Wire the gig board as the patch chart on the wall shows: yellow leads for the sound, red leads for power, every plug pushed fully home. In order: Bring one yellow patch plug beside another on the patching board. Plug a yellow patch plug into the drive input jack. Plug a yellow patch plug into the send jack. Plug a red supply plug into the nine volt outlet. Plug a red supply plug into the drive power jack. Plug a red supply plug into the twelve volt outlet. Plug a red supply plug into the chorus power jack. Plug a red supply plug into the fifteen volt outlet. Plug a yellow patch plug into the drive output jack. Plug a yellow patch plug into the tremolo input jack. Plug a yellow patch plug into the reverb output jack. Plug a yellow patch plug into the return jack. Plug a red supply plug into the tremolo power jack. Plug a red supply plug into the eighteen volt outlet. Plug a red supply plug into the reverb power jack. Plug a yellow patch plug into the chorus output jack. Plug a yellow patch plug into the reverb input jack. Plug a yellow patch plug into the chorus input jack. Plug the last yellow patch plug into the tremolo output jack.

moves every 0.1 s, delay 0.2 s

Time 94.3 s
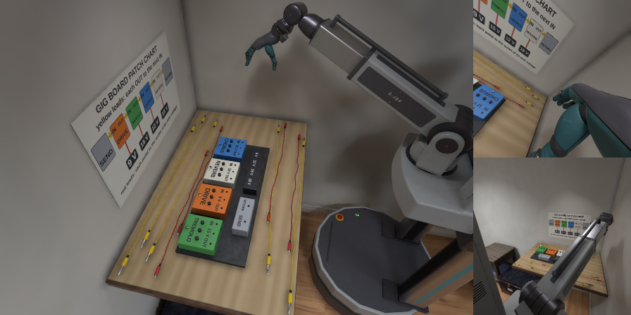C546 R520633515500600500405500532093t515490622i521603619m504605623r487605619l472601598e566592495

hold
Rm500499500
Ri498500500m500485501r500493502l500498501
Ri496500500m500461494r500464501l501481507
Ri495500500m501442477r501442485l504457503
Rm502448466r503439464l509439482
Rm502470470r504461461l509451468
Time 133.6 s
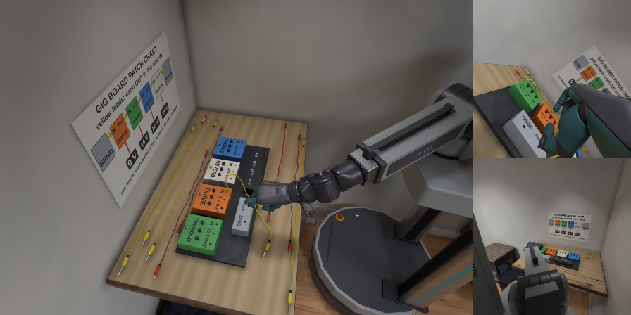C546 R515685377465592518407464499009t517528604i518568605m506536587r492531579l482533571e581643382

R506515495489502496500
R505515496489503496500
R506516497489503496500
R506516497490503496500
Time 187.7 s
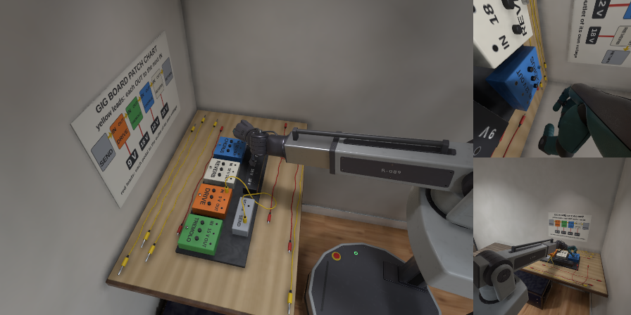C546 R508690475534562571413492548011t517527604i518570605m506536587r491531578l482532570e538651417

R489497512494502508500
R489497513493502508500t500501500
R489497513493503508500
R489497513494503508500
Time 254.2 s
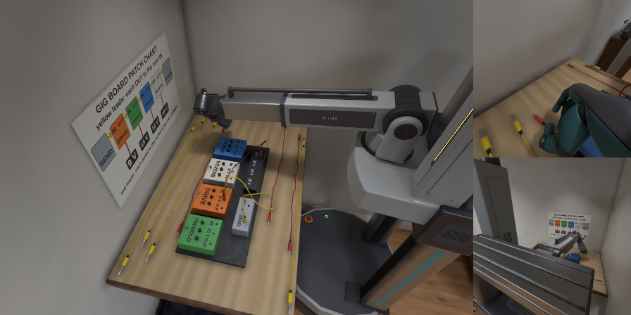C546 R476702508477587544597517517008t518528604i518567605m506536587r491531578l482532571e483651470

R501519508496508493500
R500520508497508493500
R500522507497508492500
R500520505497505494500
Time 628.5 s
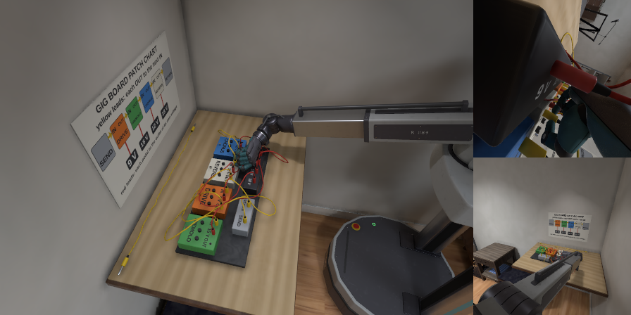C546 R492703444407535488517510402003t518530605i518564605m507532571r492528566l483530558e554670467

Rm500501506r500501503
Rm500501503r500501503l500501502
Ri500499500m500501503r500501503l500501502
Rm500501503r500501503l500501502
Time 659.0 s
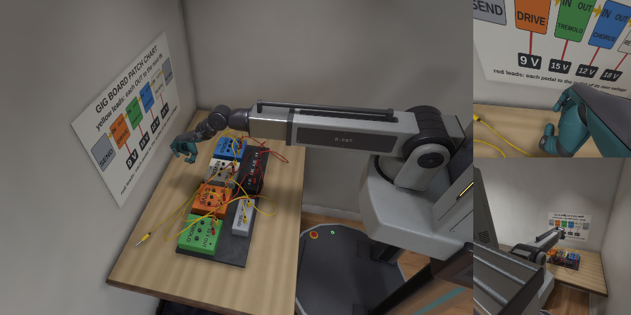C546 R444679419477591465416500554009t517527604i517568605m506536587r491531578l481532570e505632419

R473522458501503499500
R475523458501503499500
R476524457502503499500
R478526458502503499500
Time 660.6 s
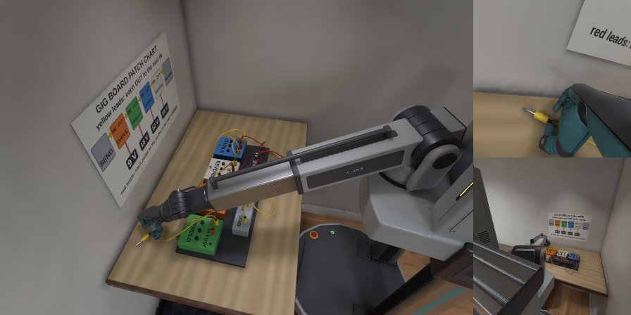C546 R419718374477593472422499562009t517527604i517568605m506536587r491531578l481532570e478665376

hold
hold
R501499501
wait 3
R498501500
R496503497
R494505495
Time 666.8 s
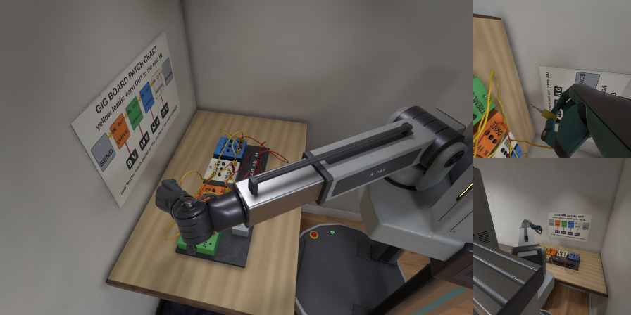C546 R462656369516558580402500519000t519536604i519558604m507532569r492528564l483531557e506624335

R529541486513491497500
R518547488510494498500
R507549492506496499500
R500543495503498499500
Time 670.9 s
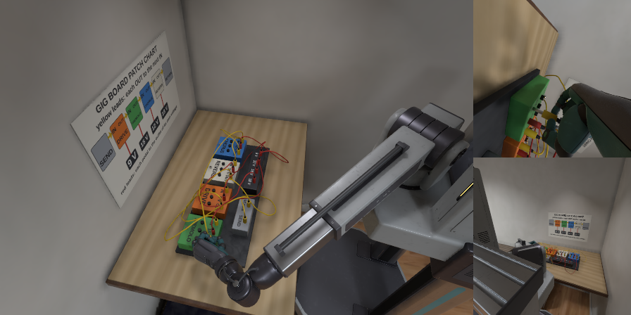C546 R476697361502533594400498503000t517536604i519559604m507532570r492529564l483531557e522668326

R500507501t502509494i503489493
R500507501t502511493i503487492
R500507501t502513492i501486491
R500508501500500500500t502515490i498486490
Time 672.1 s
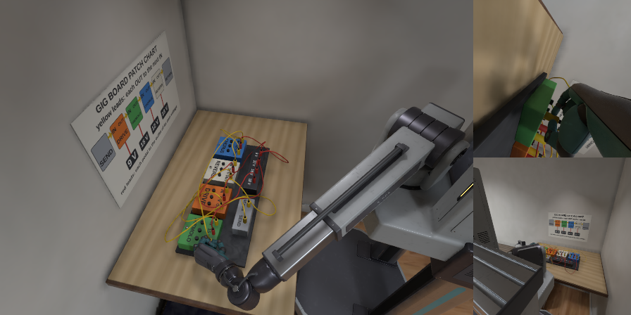C546 R476704360502533594400498503000t514536604i519557603m507532570r492529564l483531557e521674326

R499500501
hold
hold
hold
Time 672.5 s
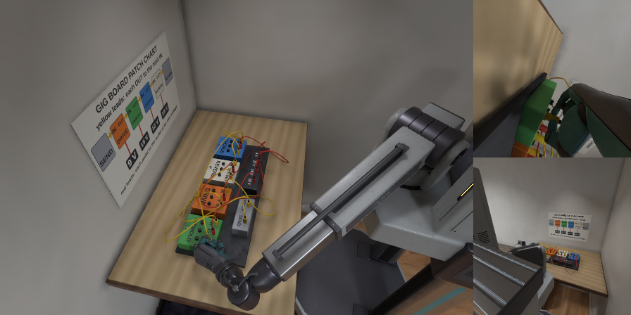C546 R476703360502534594400498503000t514536605i519557603m507532569r492529564l483531557e521673326

hold
R499500501
R499499501
hold
R499499501
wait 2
Rt502509494i502491495r500500499
Rt499500500i500501500r500500499
Rt500499500r499500500
Rr499500500
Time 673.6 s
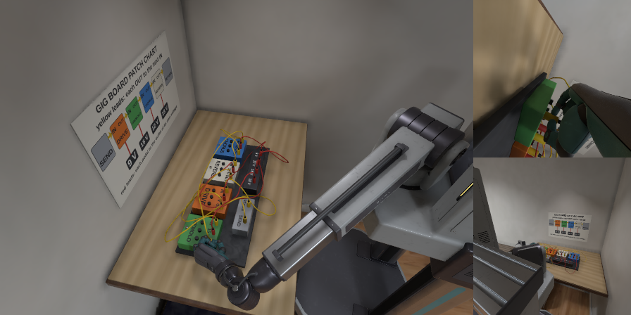C546 R476703360502533594400498503000t516536605i520557603m507532569r492529564l483531557e522673326

Rt500499499i499501500r500501500
Rt500498500r500500499
Rt500495500i499505501m500500501r501500500l500500501
Rt500491500i498510502m500500503r500500505l500500502
Rt502492500m500502511r500499506l500500509
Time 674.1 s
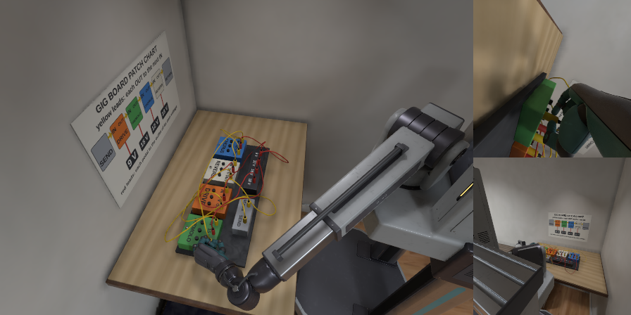C546 R476703360502533594400498503000t515533605i519559603m507532569r492529565l483531557e521673326

Rt502497499i499505501m500501508r499502509l500500506
Rt502501499i500501500m500503511r500501505l500500507
Rm500502507r500501503l500500505
Rm499502507r500501504l500502506
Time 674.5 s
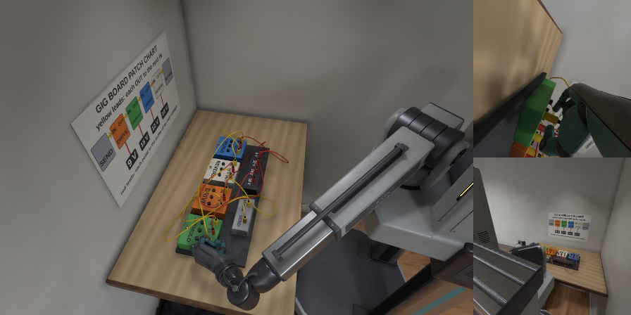C546 R476703360502533594400498503010t517526605i517568605m507533578r492529573l482531563e521673326

Rm499501503
Rm500501502l500501502
Rl500501502
Rm500501501
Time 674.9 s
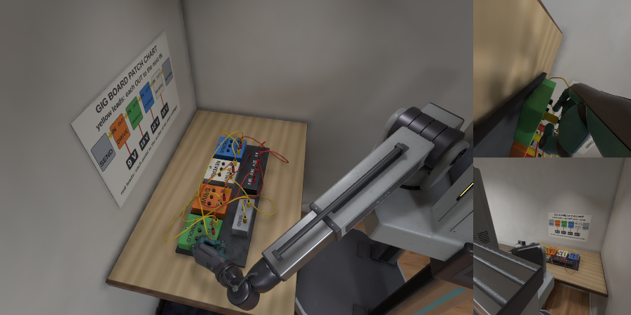C546 R476703360502533594400498503009t517527604i518568605m506536586r492531578l482532569e521673326

R499497497t500496500i500503500
R499491490t499495500i499504500l500500501
R500482483i499504500
R502471479t500498500
R506462476
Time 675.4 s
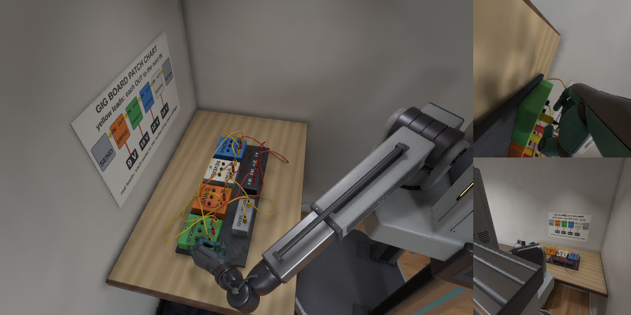C546 R476699356502533594400498503016t517523604i517572605m506536587r492531578l482532570e521670322

R511457475
R517457475499501500500
R523460474498502500500
R527464474497503499500
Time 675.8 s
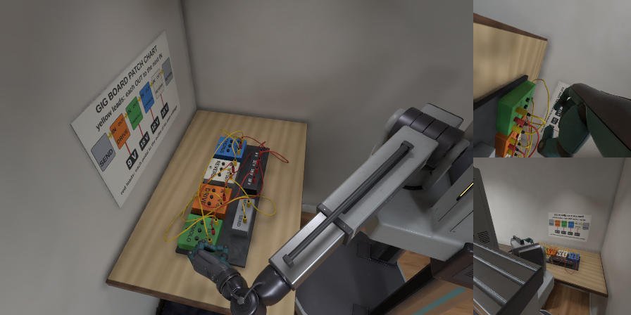C546 R480682345502534594400498503017t517523604i517573605m506537587r492531578l482532570e526655314

R529470477496504499500
R527477481496504499500
R522484486497503499500
R515491491498502499500
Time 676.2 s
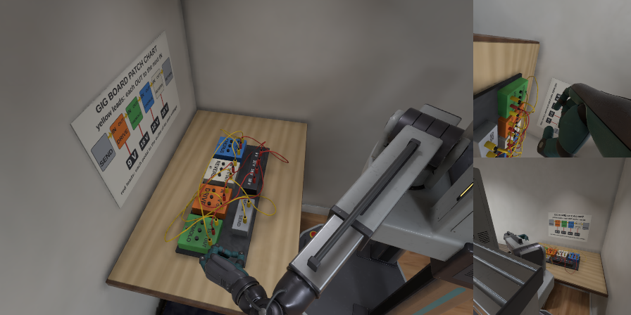C546 R492669335506539592400499507017t517523604i517573605m506537587r492531578l482532570e535642306

hold
R501499500
R499500501500501500500
hold
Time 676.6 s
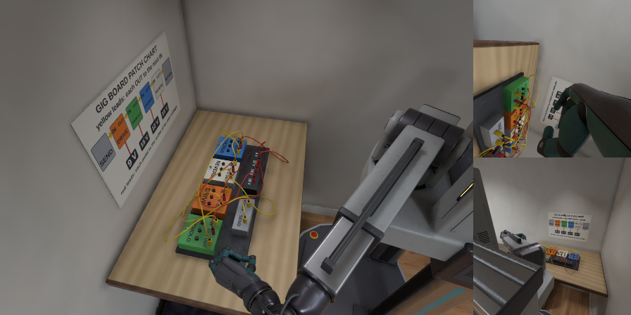C546 R496667332508541591400500509017t517523604i517573605m506537587r492531578l482532570e537639304

hold
hold
hold
hold
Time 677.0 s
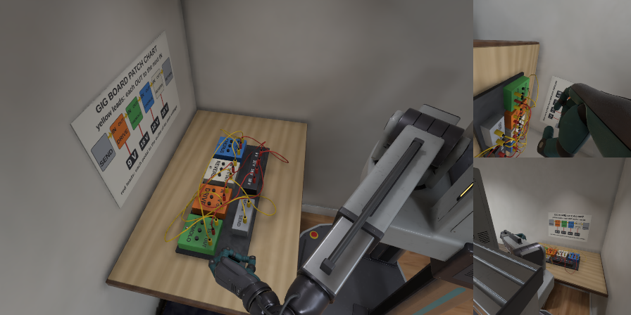C546 R496667332509541591400500510017t517523604i517573605m506537587r492531578l482532570e537639303

hold
hold
hold
hold
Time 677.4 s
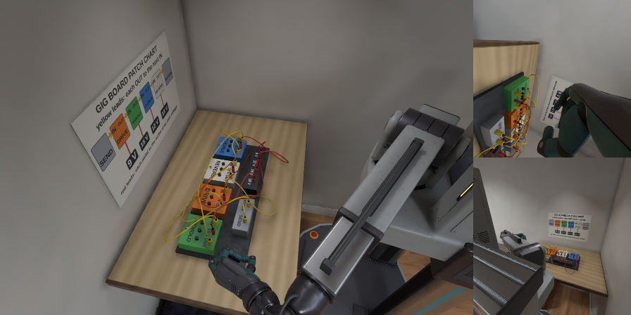C546 R496667332509541591400500510017t517523604i517573605m506537587r492531578l482532570e537639303

hold
hold
hold
hold
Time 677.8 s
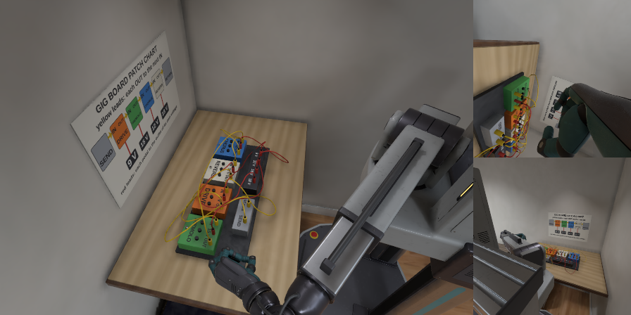C546 R496667332509541591400500510017t517523604i517573605m506537587r492531578l482532570e537639303

done
